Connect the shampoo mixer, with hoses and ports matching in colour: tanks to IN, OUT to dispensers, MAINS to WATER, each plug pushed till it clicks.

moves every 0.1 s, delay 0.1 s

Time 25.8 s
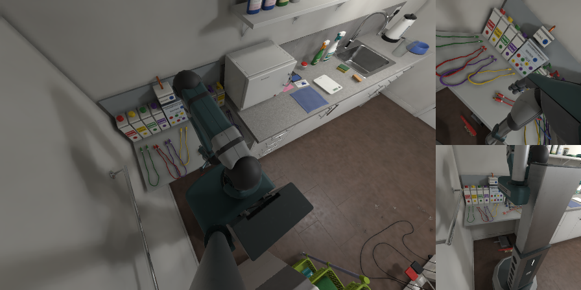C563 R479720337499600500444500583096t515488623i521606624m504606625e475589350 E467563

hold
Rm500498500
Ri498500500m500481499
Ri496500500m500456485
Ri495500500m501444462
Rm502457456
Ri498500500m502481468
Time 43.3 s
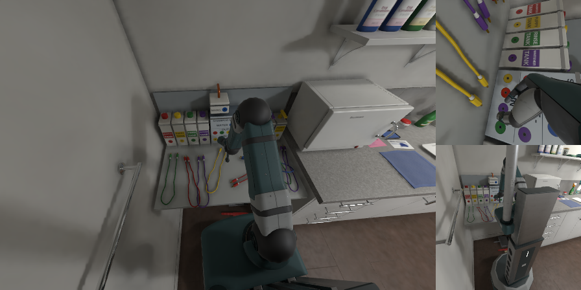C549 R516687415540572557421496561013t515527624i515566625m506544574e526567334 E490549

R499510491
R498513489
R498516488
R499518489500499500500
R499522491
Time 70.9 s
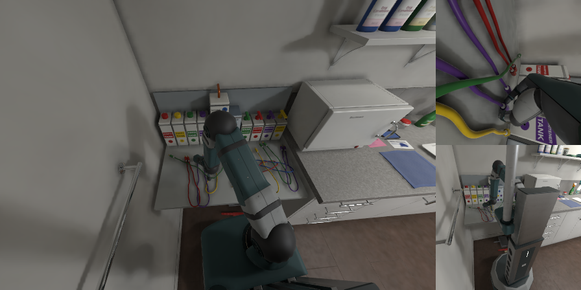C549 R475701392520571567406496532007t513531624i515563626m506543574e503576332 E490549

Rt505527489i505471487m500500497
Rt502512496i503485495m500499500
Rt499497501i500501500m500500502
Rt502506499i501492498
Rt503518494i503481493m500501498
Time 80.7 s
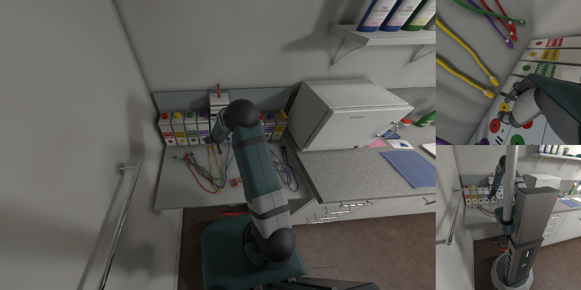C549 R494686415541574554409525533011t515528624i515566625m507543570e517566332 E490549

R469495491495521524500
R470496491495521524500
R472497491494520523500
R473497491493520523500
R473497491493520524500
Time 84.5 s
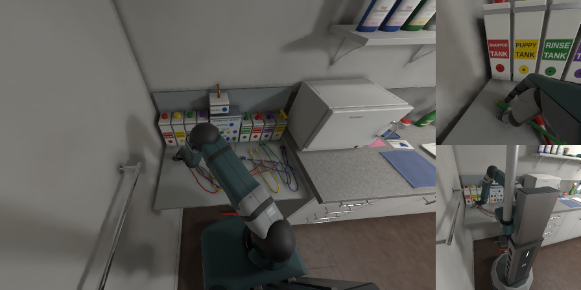C549 R430701393433574506505497600012t517528624i515566625m507544574e490586330 E490549

Rt497504500i500496500
hold
Ri500496500
Rt497505500i500495500
Rt497505500
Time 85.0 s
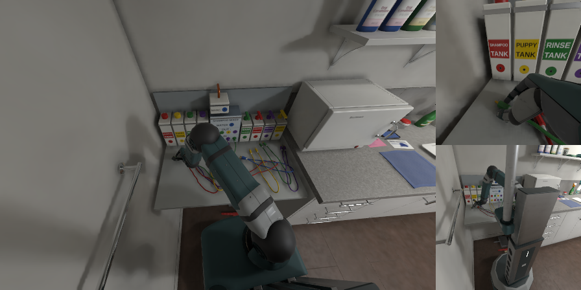C549 R430701393433574506505497600008t518531625i515563625m507544574e491586330 E490549

Rt497505500i500495500
Rt498506498i501495498
Rt499517494i503484494m500500498
Rt500527488i505474488m500500497
Rt500531486i505472486
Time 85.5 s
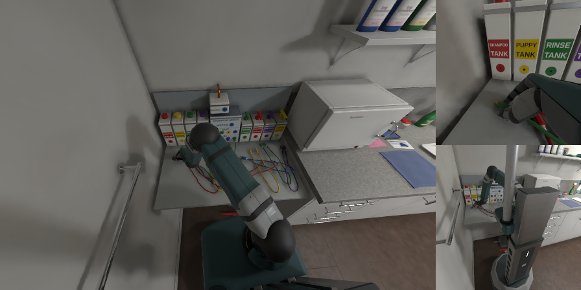C549 R430701393433574506505497600003t518534625i516560625m507544573e491586330 E490549

Ri505471486m500500497
Rt501528487m500500497
Rm500500497
Rm500500497
hold
Rm500500497
hold
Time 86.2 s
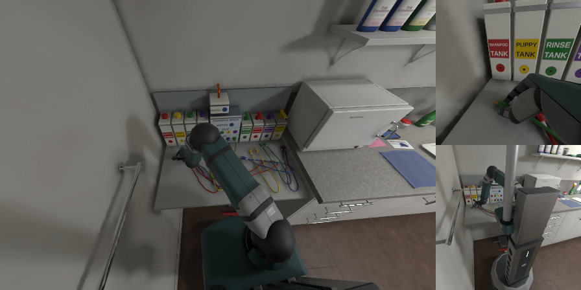C549 R430701393433574506505497600001t518535624i517560625m507544566e491586330 E490549

Rm500500497
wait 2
R501500498
R501498495500499500500
R500496488
R500494481500498500500t501521492i504477490m500501499
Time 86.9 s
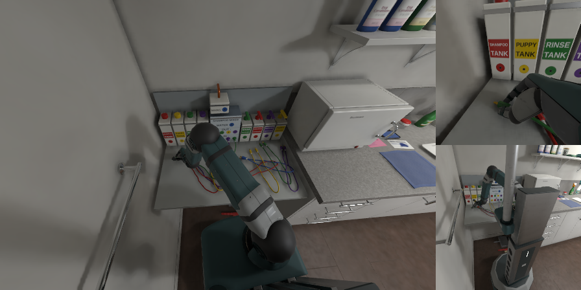C549 R431701391433574506505497600001t518536624i517560625m507544563e491585329 E490549

R499495476500497500500t501514495i502484494m500501498
R499497474500496500500t501511496i502486495
R499498473500496500500t501512496
R499499473500497500500m500500501
R499501473500497500500
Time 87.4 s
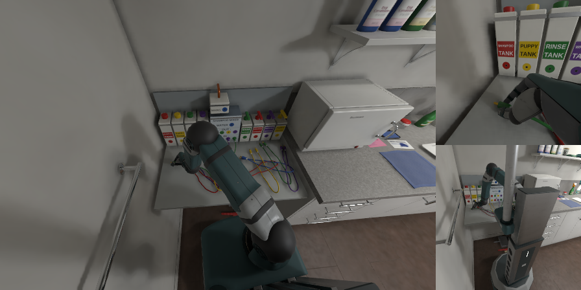C549 R431699380433574503500496600003t517534624i516560625m507545562e489581326 E490549

R499502474500496500500
R499503475500496500500
R498505477500497500500
R499505484499498500500
R499505491
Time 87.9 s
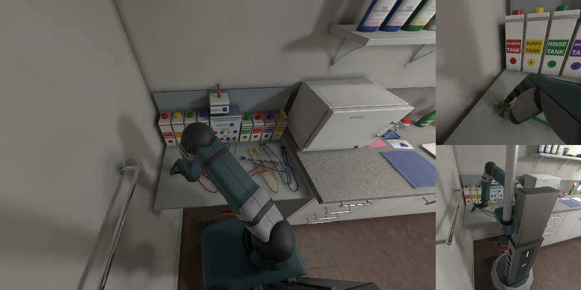C549 R431700367433574499494496600003t517534624i516560625m507545563e486579322 E490549

R499503496500499500500
Rt502514496i503485495
Rt502517494i503482493
R500502500t502520493i504479492
Rt502522491i504476489
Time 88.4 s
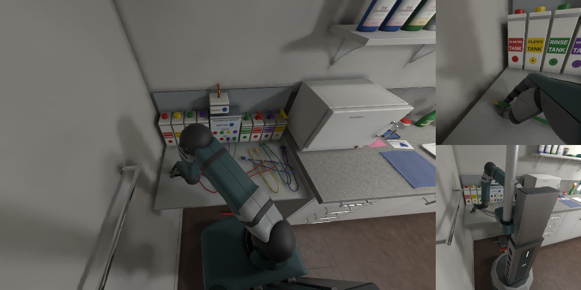C549 R430701364433574498493496600002t518535624i516560625m507545563e485580322 E490549

Rt503525490i505473488
Rt502528488i504470485
hold
Ri506471486
Rt502520492i504479491
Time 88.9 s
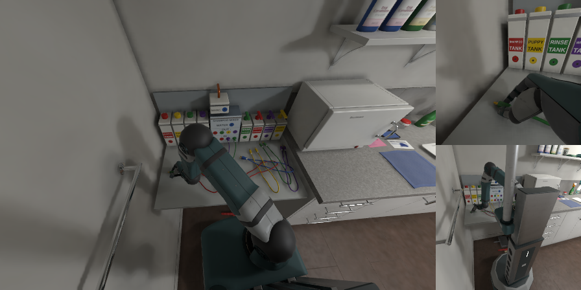C549 R430701364433574498493496600002t518535624i516560625m507545563e486580322 E490549

Rt500506498i501494498
Rt500499500i499501500
Rt499496500i498503500
Rt499493500i498504499
Rt498493500i499505500m500501504
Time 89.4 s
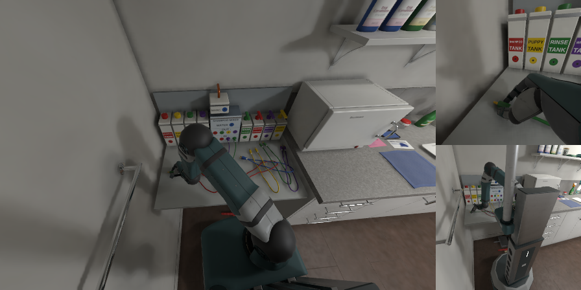C549 R430701364433574498493496600005t518533624i516562625m507545563e486580322 E490549

Rt497493500i499506500m500498507
Rt496494501i499506501m499498508
Rt496495501m499499504
Rt496497501i499502500m499500505
R501501500t498505499i501493499m500500503
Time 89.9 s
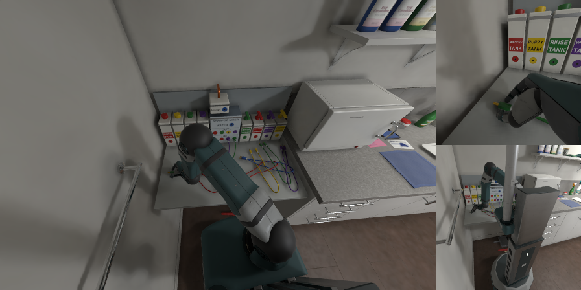C549 R430701364433574498493496600012t518528624i515568625m506543570e486580322 E490549

R502498500t499512497i502487497m500500499
R504493500t499517495i502482495
R507484500500501500500t498495501i499504501m500500502
R509478500t498491502i498507502m500500502
R510474499500501500500t499490502i499508502m500500502
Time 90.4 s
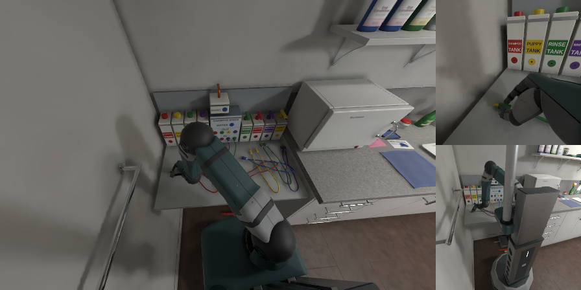C549 R432698364433574498493497600002t516534623i516561624m506543571e487576321 E490549

R510474499500501500500t500496501i500503501m500500501
R509477499500501500500
R507482499500501500500t500501500i500499500m500500501
R503490500t500501500
hold
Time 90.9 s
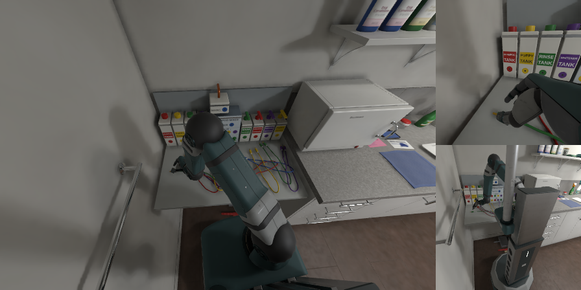C549 R437685364433574500496496600013t515526625i515567626m506543574e494565316 E490549

hold
hold
hold
R501495504501499498500
R502490509504497495500
R503488515509493490500
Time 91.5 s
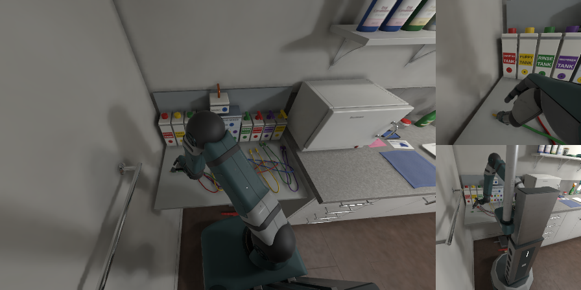C549 R437684364434575500495496600013t515527625i515567626m506543574e494564316 E490549

R504491519513488484500
R504494521516485481500
R503496520516484481500
R503497518516484481500
R503498518516484480500
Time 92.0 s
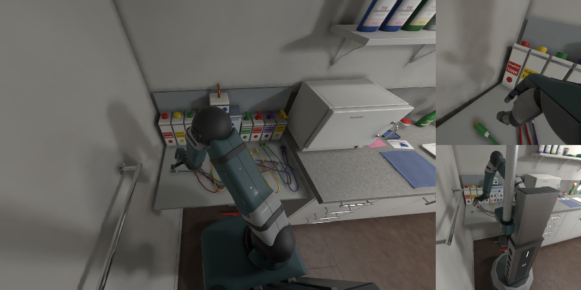C549 R439681374455589508471478593013t515527625i515567626m506543574e498562316 E490549

R503499518516483480500
R503500517516483480500
R503501516515483480500
R503502517515483480500
R503502517515483481500
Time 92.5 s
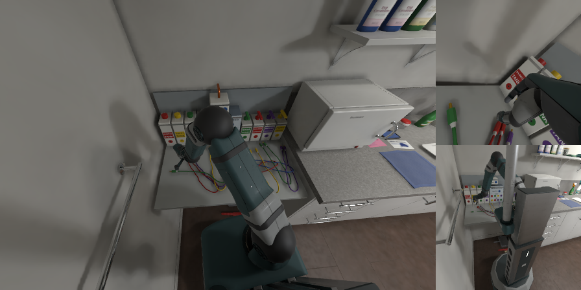C549 R441681383484595525436470571013t515527625i515567626m506543574e499562318 E490549

R504503516515483480500
R504504516515483480500
R504505517515483480500
R505507519515484481500
R505509519514485482500
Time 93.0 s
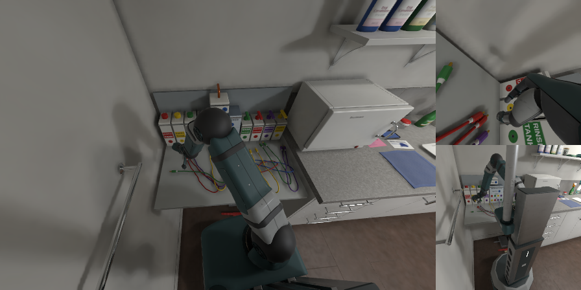C549 R444682393505587549410483541013t515527625i515567626m506543574e498566321 E490549

R504510515510489487500
R503510510505494492500
R502505506
hold
hold
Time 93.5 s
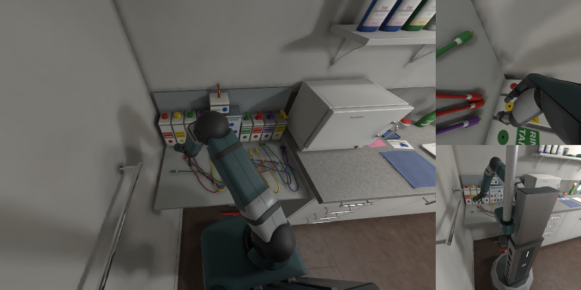C549 R446686400513577563403497524013t515527625i515567626m506543574e497571324 E490549

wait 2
R500500500t500493500i500507500
R500501499
R501503497502499500500
R501506496503498499500
R501510494504497499500
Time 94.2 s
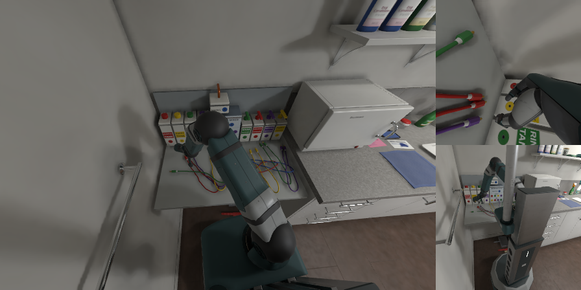C549 R446687400512576564403496524022t515521625i515573626m506543574e497571325 E490549

R501512493504497499500
R502515493503498499500
R502517493502498499500
R502520494
R501522495
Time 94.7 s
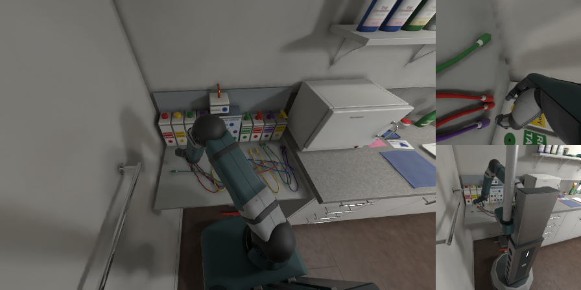C549 R447693397511572568402497519023t515520625i515574626m506543574e495575326 E490549

R501518498
R500512499
R498505498
R497502497
R501503500
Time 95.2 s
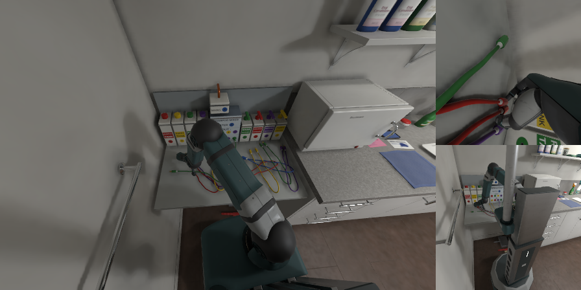C549 R447701396511572569402497518023t514520625i515574626m506543574e492581328 E490549

R505504504500501500500t503501500
R505504504
R503504502t504500500i500499499
Rt503512500i501486499
hold
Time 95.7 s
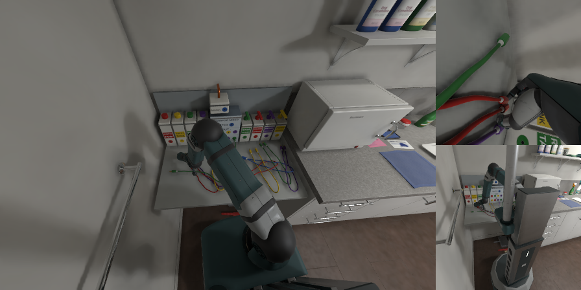C549 R448701397511572569402497519022t513522624i515574626m506543574e493581329 E490549

hold
Rt503507497i501492497m500500499
Rt504516494i503483493m500500497
Rt505525489i505474488
Rt502497501i500501501m500500501
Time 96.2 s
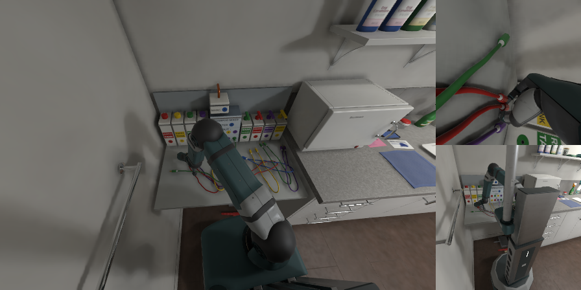C549 R448701397511572569402496519006t513532623i515562624m506543573e493581329 E490549

Rt501502500i499497500m500500501
Rt503511497i498489497m500500498
Rt504521493i502483494
Rm500500497
Rt505524490i504479491m500500497
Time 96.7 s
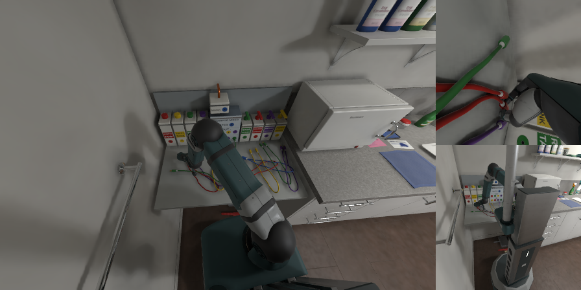C549 R448701397511572569402496519003t513533623i516559624m506543571e493581329 E490549

Ri504478490m500500497
Rt504526489i503476489m500500497
Ri503476489m500500497
hold
Rt505525489m500500497
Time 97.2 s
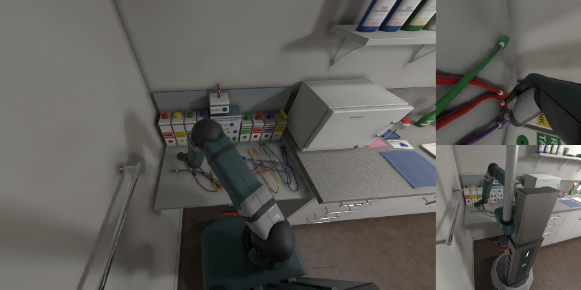C549 R447701397511571569402496519001t513535623i517559624m506543566e493581329 E490549

hold
hold
R504504500499501500500m500501499
R507504501
R509505502499501499500
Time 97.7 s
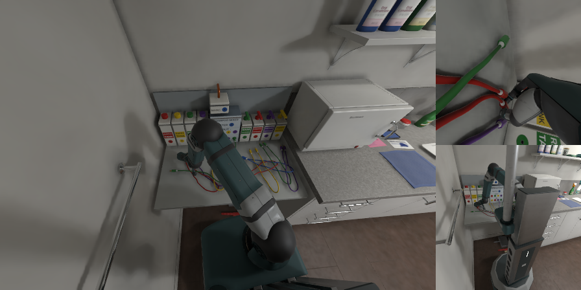C549 R448701397511572569402496520001t513535622i517560624m506544563e493581329 E490549

R510505502499501499500
R509505502499501499500
R507505502499501499500t504519493i502481492
Rt501506498i500493498
R504504501t500499500i500501500
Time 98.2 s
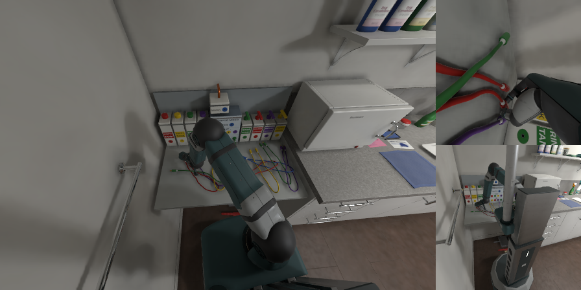C549 R451701397512572569402496521002t513535622i517560624m506544563e494581330 E490549

hold
R503502501
R502502497
R502502494i501499500
R501503494
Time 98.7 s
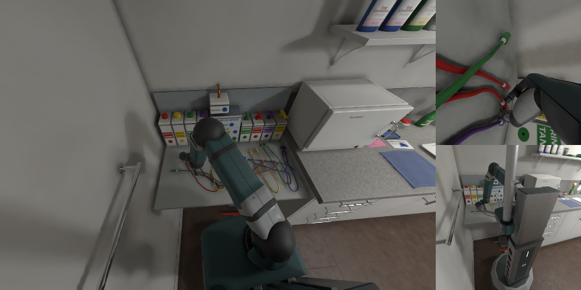C549 R451701397512572569402496521005t513533623i516563624m507544563e494580329 E490549

R501504497i502498500
R501504499500500499500i502497500
R501504499t503501501i500498500m500499511
R501504499499500499500t503511498i501489497m500499509
Rt504521493i503479492m500500504
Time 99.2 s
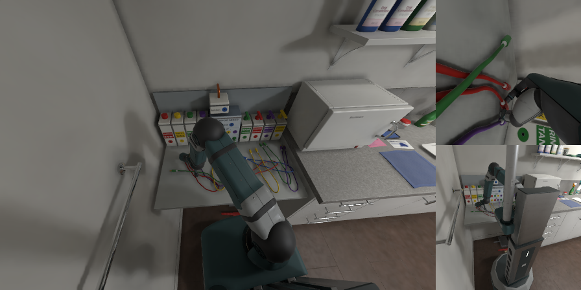C549 R451701396511571569402496521005t513533623i516563625m507544565e494580329 E490549

Rt504526489i504474488m500500497
hold
Rt504524490i504473488m500500497
Rm500500497
Rm500500497
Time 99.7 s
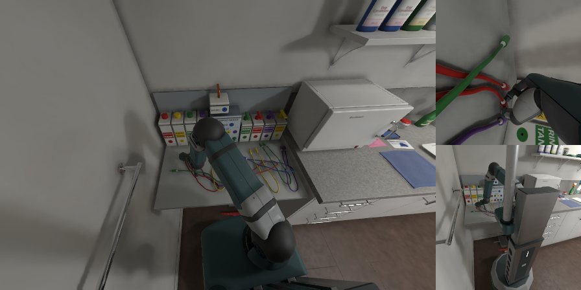C549 R451700396511571569402495521000t513537622i518561625m507543567e494580329 E490549

hold
Rt505524489m500501498
hold
hold
R501502500
R502500500
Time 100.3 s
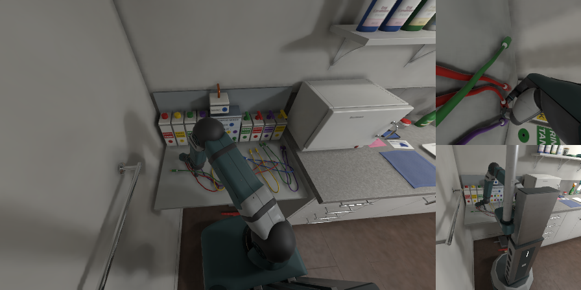C549 R451701395512572569402496521001t513537623i515561624m507544564e494580329 E490549

R503494500
R506486501
R514477501501502500500t504518493i504479492m500501499
R524472502502504501500t503510497i503486496m500501498
R532474502503505502500t502508497i502488496
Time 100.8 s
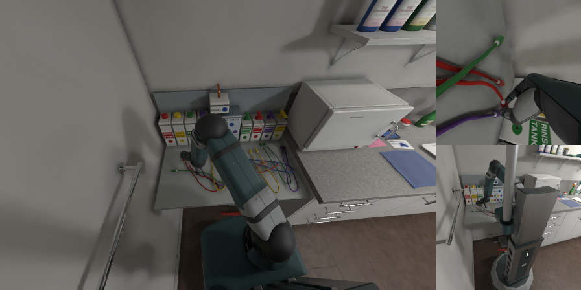C549 R455694395513571569403496522001t514537623i516561625m507545563e496575328 E490549

R537480502503506502500i501488496
R540486503504507502500t501511496i501487495m500500501
R542489504505507502500t501510497i502489496
R543492504505507502500
R543494504505508501500
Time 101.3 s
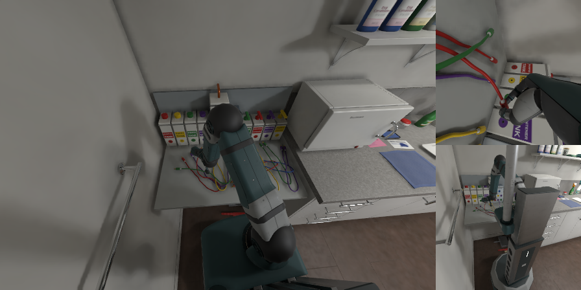C549 R475685397518567572406490533002t514535623i516561625m507545562e506567327 E490549

R543496504504508501500
R543497505504508501500
R543499506504508501500
R543500507504509501500
R543501507503509500500
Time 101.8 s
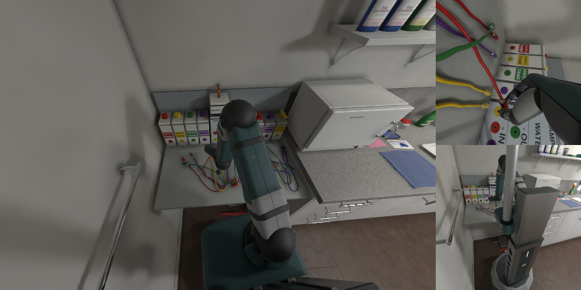C549 R496683399527562574412485545002t515535623i516561625m507545563e515566330 E490549

R543502508502509500500
R542503511502509500500
R540503513501509500500
R531504517500507498500
R520505520498503496500
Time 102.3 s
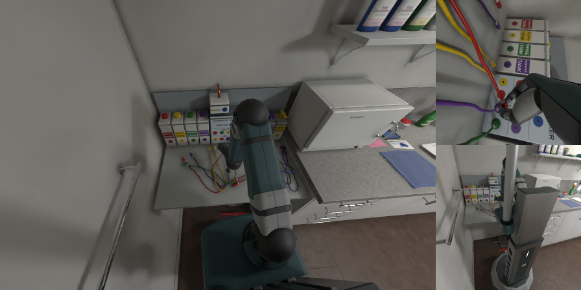C549 R517685405538560570420483558002t514535623i516561625m507545563e525568335 E490549

R504506519494497489500t499510497
R492505515491491483500t499511496i501487496
R486504511489486479500t500515495i502485494
R485505509488485478500t502518494i503482493
R485506509488483478500t503520492i504479491
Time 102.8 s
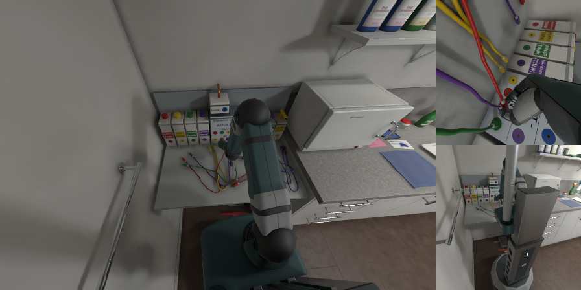C549 R517687413545558568413512547002t513536623i516561625m507545563e526568335 E490549

R484506509488482479500t503523491i504476490
R484506509488482480500t503525489i503474488
R484506509489483483500
R487506508492488488500
R490505507496493494500t503522491i504476490
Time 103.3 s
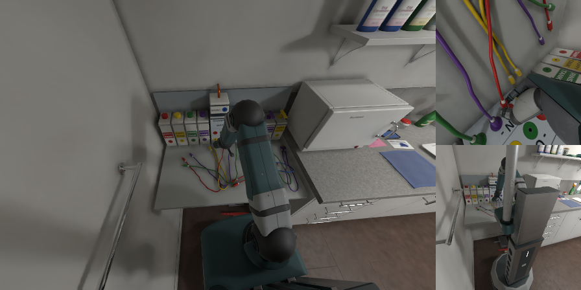C549 R509691418543556571415551512001t513537623i516561624m507545563e522569335 E490549

R494503504t503519492i504479491
Rt501511496i501486495m500500499
Rt502508497i496490496
R500500500
Rt503509497
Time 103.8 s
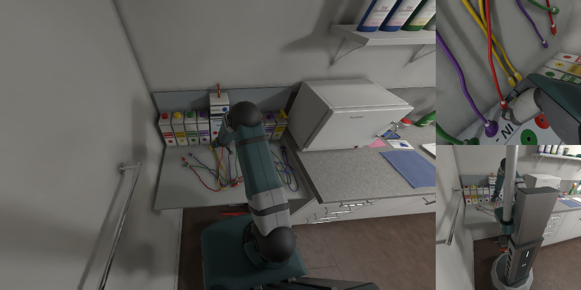C549 R507692419543556571415552510002t513536623i516561625m507545562e521570336 E490549

hold
hold
hold
hold
R500500500499499499500
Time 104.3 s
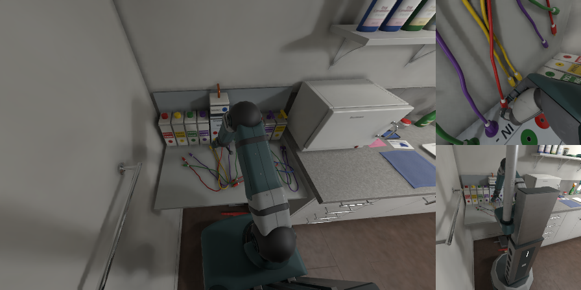C549 R507692419543556571415552510002t514536623i515561625m507545562e521571336 E490549

hold
R500499500499499499500t499510497i502489496m500500501
R500499500498499498500
R500499501498498498500
R500499501498498498500
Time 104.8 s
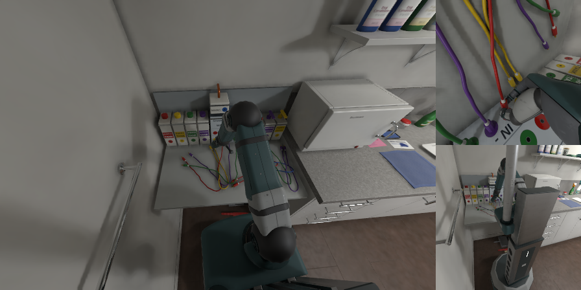C549 R507692419542556571416554507002t513536623i516561624m507545563e521570336 E490549

R500500501498498497500
R500499502498498497500
R500499502498498498500
R500499501498498498500
R500500501
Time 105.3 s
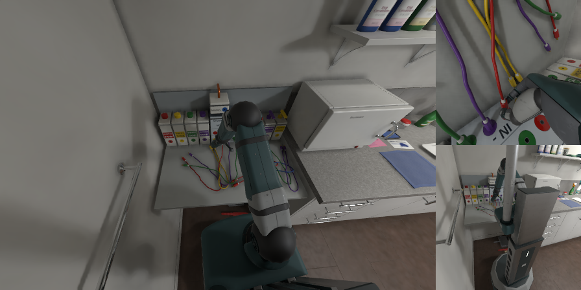C549 R507691420542557570418558502002t513536623i516561624m507545563e521570336 E490549

hold
R500500503
R500501504
R500501504
R500501503
